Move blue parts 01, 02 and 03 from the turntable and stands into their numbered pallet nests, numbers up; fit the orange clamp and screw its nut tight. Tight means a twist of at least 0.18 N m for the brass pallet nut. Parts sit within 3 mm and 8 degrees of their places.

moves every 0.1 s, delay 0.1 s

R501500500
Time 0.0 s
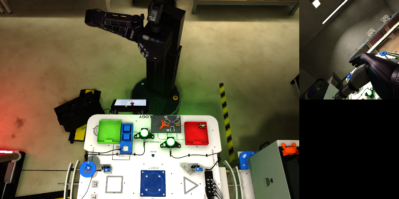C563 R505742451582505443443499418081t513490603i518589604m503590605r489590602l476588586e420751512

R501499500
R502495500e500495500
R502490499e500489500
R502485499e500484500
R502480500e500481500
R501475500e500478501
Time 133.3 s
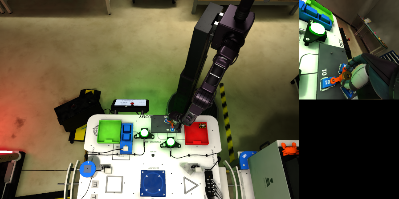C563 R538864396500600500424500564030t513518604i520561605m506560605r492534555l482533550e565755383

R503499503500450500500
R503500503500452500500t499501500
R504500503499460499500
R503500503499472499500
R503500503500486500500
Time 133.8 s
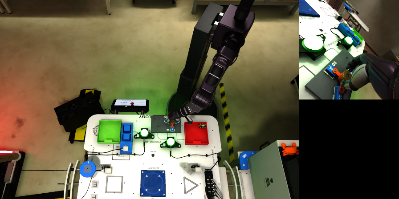C563 R539864395500600500400500492030t513518604i520561605m506560605r492534555l482533550e565756383

R502500502500496500500
hold
hold
R501499501t500503500i500497500m500497500
Rt500504500i500496500m500495500
Rt500504500i500496500m500495500
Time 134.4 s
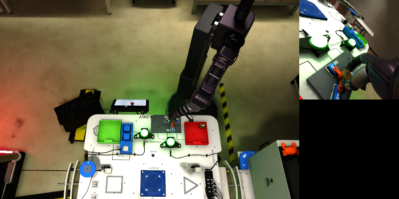C563 R539864396500600500401500484029t512519604i520560605m505560605r492534555l482533550e564757384

Rt500499500i500496500m500495500
Ri500495500m499500500
Rt500502500i500499500m500499500
Rt501509499i500499500m500497499
Rt501513498i499497499m500495498r500500497l500500498
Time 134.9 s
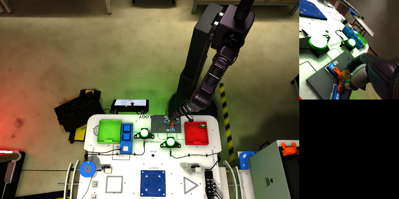C563 R539864396500600500401500485025t512518605i520555606m505556606r492534555l482533550e564757384

Rt501509498i499497499l501500498
Rt501509498i499496499
R501499500500501500500r500500498l501501498
R501499501500509500500t500509498r500500498
R501499501500519500500r500500498l500500498
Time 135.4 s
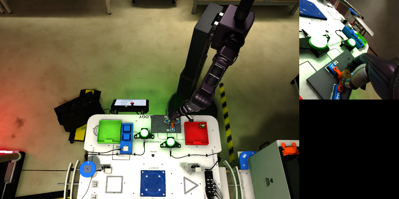C563 R539864396500600500401500485022t513521605i520556605m505555605r492534552l483533547e564757384

R500499501500533501500
R500499501500544501500r500500498l500500498
R500499501500549500500t502511497r500500498
R500499501500548500500t503513497i500495498m500496499
R501499501500546500500t504514496r500501498l500501499
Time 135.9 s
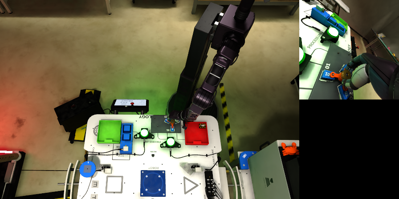C563 R539864396500600500409500542022t511520604i520555605m505554605r492534549l482533544e565755383

R501499501500545500500
R500499502500546500500i499495499
R500499502500549500500m500495498r499501499l500501499
R500499502500553500500
R501500501500555499500
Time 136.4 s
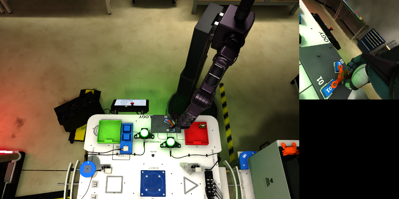C563 R539864396499600500469500595021t511521604i520555605m505554605r492535547l482534543e565756383

R501499501500556499500
R501499501499556499500
R501499501499555500500
R500499501500548500500
R500499501500537499500
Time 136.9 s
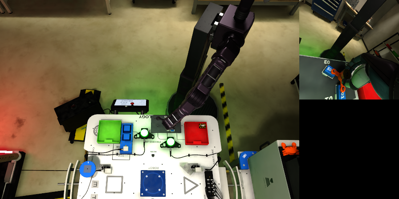C563 R540864396499600500561501579021t512521604i520555605m505554605r491536547l482535543e559764388

R500499502500522500500
R501499502500510500500
hold
Rt504513497i498493498r500501500
hold
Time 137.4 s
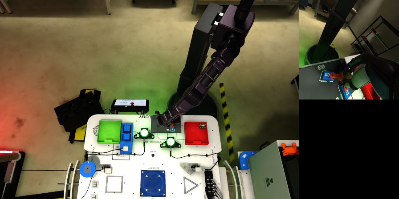C563 R540864395500600500585500552021t512521604i520556605m505554605r491536547l482535543e557766391

hold
Rt503512497i499494498m500496499
Rt501505499i500497499m500498499
Rt500499500i500501500m500501500
Rt500498500i500503500m500503500
Rt500497500i500504500m500504500
hold
Rm500502500
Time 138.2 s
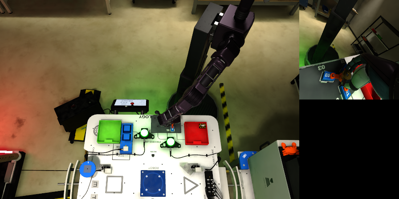C563 R539864396500600500585500552027t512518604i520558605m505557605r491536547l482535543e557766391

R501500500500494500500t501500500i500501500m500502500r500500503l500499501
R501500501500487500500r500498505l500498505
R502499501500477500500t500501500r500497504l500499503
R502499501500468500500r500499504
R502499500500462501500r500500504l501499502
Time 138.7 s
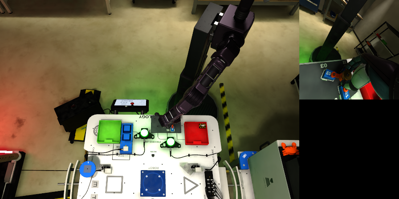C563 R539864396500600500575500566030t513518604i520560605m505560605r491534551l481533546e558765390

R501499500500461501500l501499503
R501499501500466500500
R501499501500474500500
R501499500500485500500l500500501
hold
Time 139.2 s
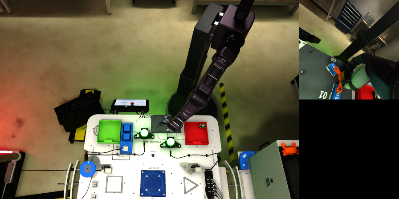C563 R539864396500600500525500597030t512518604i520560605m505560605r491534555l482533549e562761386

Rl500500501
hold
hold
Rt500504500i500496500m500496500
hold
Rt500504500i500496500m500496500
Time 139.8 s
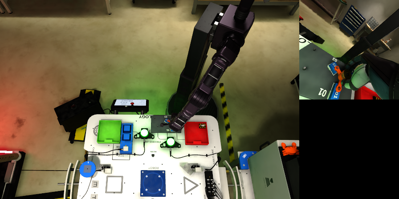C563 R539864396500600500520500598026t512520604i520558605m505558605r491534555l482533550e562760386

Rt500499500i500495500m500496500
Rt500501500i500499500m500499500
Rt501508498i500498499m500498499r500500499l500500499
Rt501514497i499496499m500497498r500500497l501500498
Rt502515496i499495498m500495498
Ri499493498m500494498l501501498
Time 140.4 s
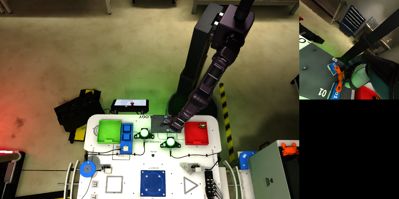C563 R539864396500600500520500598022t512521604i520556605m505556605r491534554l482533549e562760386

Rr500500498l501500498
R501499502500503500500r500500498l500500498
R501499502500512500500r500500498l500500498
R501499502500525500500
R501499502500539500500i499494499r500500498l500501498
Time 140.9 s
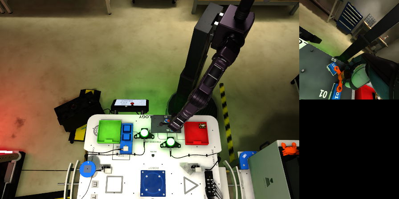C563 R539864396500600500530500595021t512522604i520556605m506556605r492534550l482533545e562761386

R501499502500550500500e489515512
R501499502500555500500
R502500501500556500500t503514497r500501498l500501499
R501499501499556500500
R501499501499552500500
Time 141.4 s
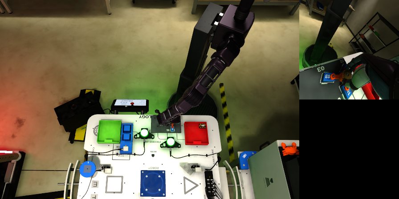C563 R539864396500600500589500546021t511521604i520555605m506555605r492534548l482534544e557766392

R501499502499543500500
R501499501500530500500
R501499501500516500500
R501499501500506500500t505513497m499493498r500501499
hold
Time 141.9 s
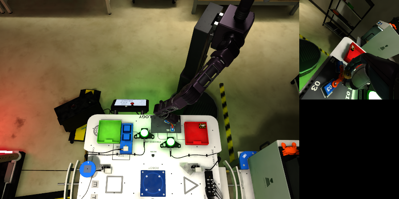C563 R539864396500600500599500484021t511522604i520556605m506556605r492535547l482535543e553766395

hold
hold
Rt505516496i499492498m500492497
R501500501500501500500t506525491i498487496m500487495r500500501
R501500501500506500500t506528489i498486495m500486494
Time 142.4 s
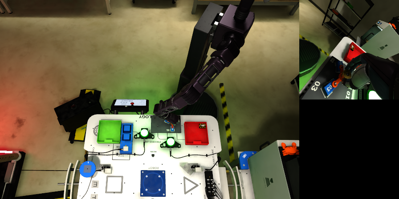C563 R539864396500600500599500484021t512522604i520556605m505556605r492536547l482535543e553766395

R502499502500511500500t506529488i498484494m499484493
R502499502500513500500r500500499
R501499502500513500500
R501499502500509500500
hold
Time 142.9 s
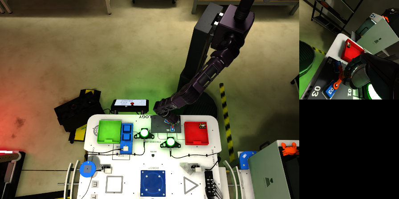C563 R539864396500600500595500468020t512523604i520555605m504555605r492536547l482535543e552766395

hold
R501499501500505501500
R501499501500511501500
R501499502500514500500
R501499502500513500500
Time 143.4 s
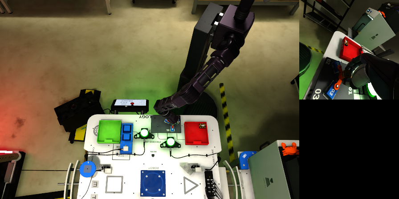C563 R539864396500600500590500456020t512523604i520555605m504555605r492536547l482535543e552765395

R501499502500509500500
hold
hold
R501499501500505500500
R501499501500511500500
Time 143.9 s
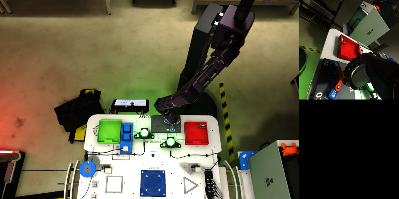C563 R539864396500600500585500447020t511523604i520555605m504555605r492536547l482535543e552765396

R501499502500514500500
R501499502500513500500
R502499502500509500500
Rt509528488i497484494
hold
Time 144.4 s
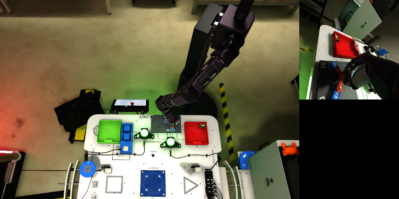C563 R539864396500600500574500432019t509524604i520555605m504555605r492536547l482535543e552765396

hold
R502499501500505501500
R502499501500511501500t511528488
R502499501500514500500
R502499501500513500500
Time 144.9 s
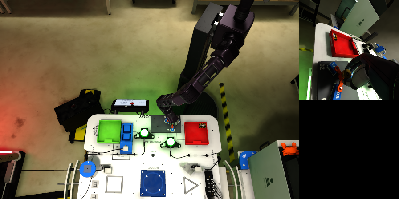C563 R539864396500600500567500426019t510523604i520556605m504555605r492536547l482535543e552764395

R502499501500508500500
R501499501t504528488
R501499501500501500500
hold
hold
R501499501500506500500t503528488
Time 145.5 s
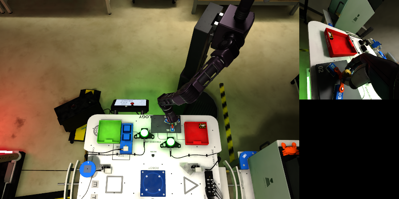C563 R539864396500600500560500420019t515523604i520555605m504555605r492536547l482535543e552764395

R501499501500511500500
R501499501500514500500e504501497
R500499500500513500500
R500499500500509500500
hold
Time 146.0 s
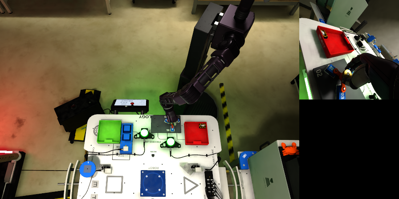C563 R540864396500600500545500411019t513524604i520555605m504556605r492536547l482535543e553764395

hold
R500499500500505501500
R500499500500511501500
R500499500500514500500
R500499500500513500500
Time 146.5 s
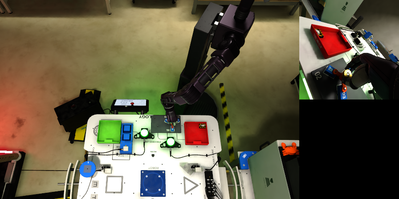C563 R540864396500600500535500406019t512524604i520555605m504556605r492536547l482535543e553764394

R500499500500509500500
hold
hold
R500499500500506501500
R500499500500511501500
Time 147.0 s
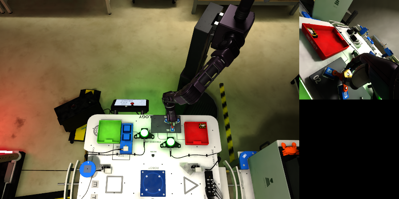C563 R540864396500600500525500403019t511524604i520555605m504556605r492536547l482535543e553764394

R500499501500514500500
R500499501500513500500
R500499500500509500500t508528489m500483492
hold
R499499501
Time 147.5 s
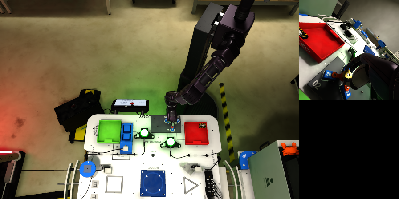C563 R540864396500600500507500400019t509523604i520554605m504556605r492536547l482535543e554763393

hold
hold
R499499501500506501500
R499499501500511501500t510529488
R499499501500509500500
hold
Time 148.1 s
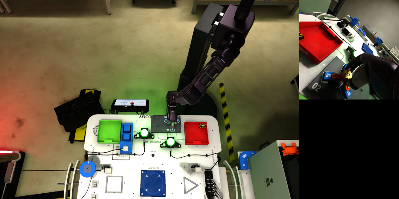C563 R540864396500600500498500400019t509523604i520554605m504556605r492536547l482535543e554763393

hold
Rt509522492i498489496m500487494
Rt503508498i499496499m500495498
Rt500499500i500501500m500501500
Rt500497500i500503500m500503500
Rt500495500i499504500m500504500
Rt502489500i499510500m500510500r500500503l500500501
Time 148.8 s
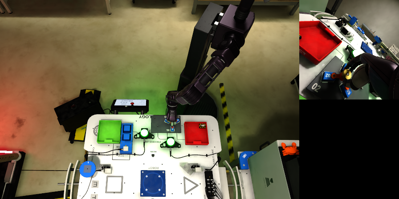C563 R539864396500600500497500400024t509521604i521557605m504559606r492536547l482535543e554763393

Rt503492500i499511500m500507500r500499503l500499505
R502500500i500506500m501503500r500498506l500499504
Rt502499500i500500501r500500504l500499502
Ri500498500r500500503l500500501
R502498500r500500502l500500501
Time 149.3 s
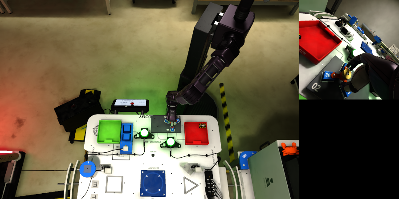C563 R539864396500600500497500400042t512512604i520567605m505566605r492534552l482534547e554763393

R502490500r500499502
R501479500r500499502l501499502
R501463501t500501500l501499502
R501453501
R502457501
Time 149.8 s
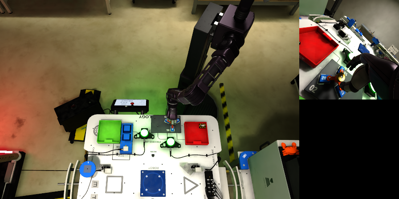C563 R539856396500600500497500400041t512512604i520566605m505566606r492533555l482533549e557758389

R502469500
R501484500
hold
R501499501
hold
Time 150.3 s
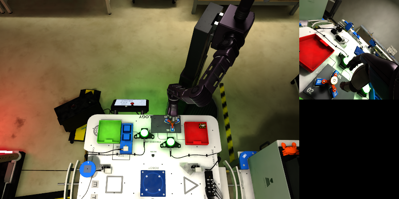C563 R539843396500600500497500400040t512513604i520566605m505566606r492533556l482533550e562750384

hold
hold
hold
hold
R502500500
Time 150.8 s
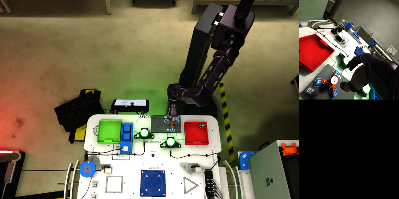C563 R539843396500600500497500400040t512513604i520566605m505566606r492533556l482533550e562750384

hold
hold
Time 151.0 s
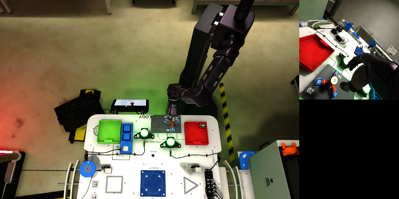C563 R539843396500600500497500400040t512513604i520566605m505566606r492533556l482533550e562750384

hold
hold
hold
hold
hold
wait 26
done
